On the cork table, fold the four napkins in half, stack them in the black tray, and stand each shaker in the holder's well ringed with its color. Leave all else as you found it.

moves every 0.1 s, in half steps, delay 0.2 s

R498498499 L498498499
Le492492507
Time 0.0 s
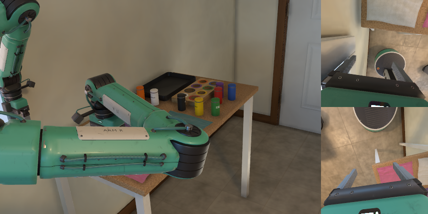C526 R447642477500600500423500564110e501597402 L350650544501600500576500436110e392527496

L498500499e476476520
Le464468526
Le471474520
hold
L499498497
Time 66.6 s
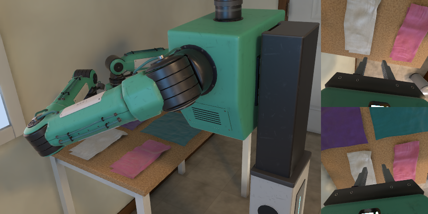C526 R446659584500600500581500441044e532609621 L421660550501600500581500441044e413610458

B501445500
B501440500
B500436500
B501433501
B501434500
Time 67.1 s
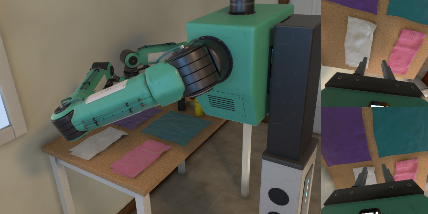C526 R463659609500600500581500442044e549609644 L438660575500600500581500441044e430610482

B501438500
B500444500
B501451500
B501461500
B500472500
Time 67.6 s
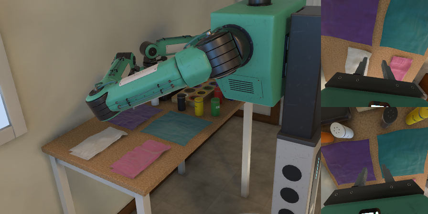C526 R480659633500600500581500442044e568609670 L456660599500600500581500442044e448610507

B500485500
hold
hold
hold
hold
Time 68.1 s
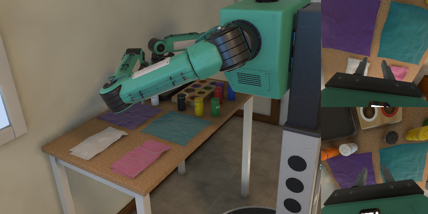C526 R486659641500600500581500442044e572609676 L461660606500600500581500442044e453610513

hold
hold
hold
hold
R511504490 L511504490
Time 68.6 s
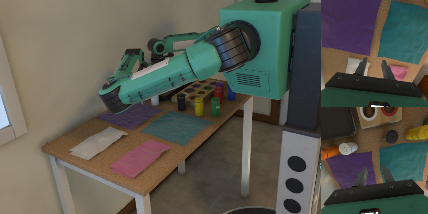C526 R486659641500600500581500442044e572609676 L461660607500600500581500441044e453610514

R526510481 L523510482
R543520469 L543520469
R556528457 L556528459
R568536447 L566536451
R574540443 L570542446
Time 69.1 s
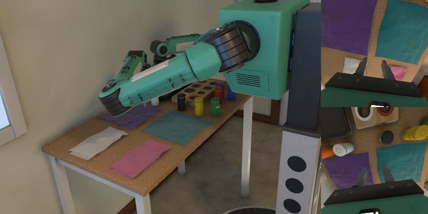C526 R494664635500600500581500442044e577612677 L469664601500600500581500442044e454614509

R573546445 L570546446
R567548449 L566546451
R556548457 L556546459
R543544469 L541546468
R529546480 L527546479
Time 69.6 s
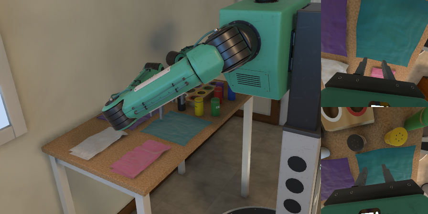C526 R510675622500600500581500442044e587621676 L485675589500600500581500442044e457622499

R519548487 L518546489
R510544492 L512544492
R510538493 L508538493
R503528497 L504528495
R503518499 L503518499
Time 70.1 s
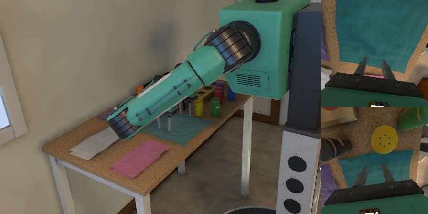C526 R516687618500600500581500442044e590627674 L491688585500600500581499442044e461628496

R501512498 L503512499
R501510498e496498500 L503510499
R501506498 L500506500
R502502501 L500504500
R502500501
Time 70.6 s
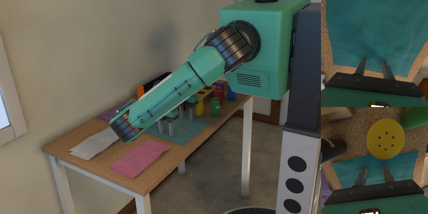C526 R516692618500600500581500442044e590627673 L491692584500600500581499442044e462629496

R502500501500500500497 L503498499500500500497
L501500498500500500496
hold
hold
hold
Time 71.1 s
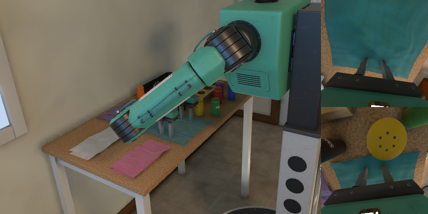C526 R516692618500600500581500442041e590627674 L491693584501600500581499442040e462629496

R503500499500500500496 L500500500500500500497
R503500499500500500490 L500500500500500500492
hold
R501500498501500498496 L503500499500500500496
hold
L503500499500500500497
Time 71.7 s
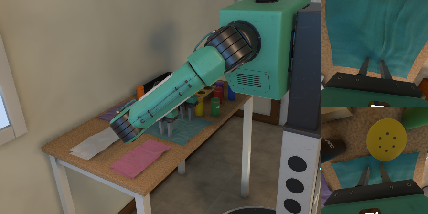C526 R516692618500600500581500442027e590627673 L491693584501600500581499442028e462629496

hold
R501500498500500500496 L503500499500500500497
hold
R501500498500500500495 L501500498500500500496
hold
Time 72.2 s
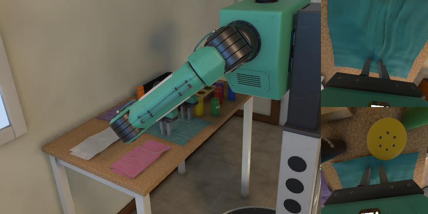C526 R516692618500600500581500442024e590627673 L491693584501600500581499442023e462629496

R503500499500500500496 L501500498500500500495
hold
R501500498500500500497
hold
R501500498500500500497 L503500499499500502494
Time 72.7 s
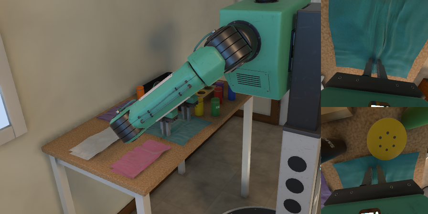C526 R516692618500600500581500442012e590627673 L491693584501600500581499442014e462629496

hold
R501500498500500500497
hold
R501500498500500500507
hold
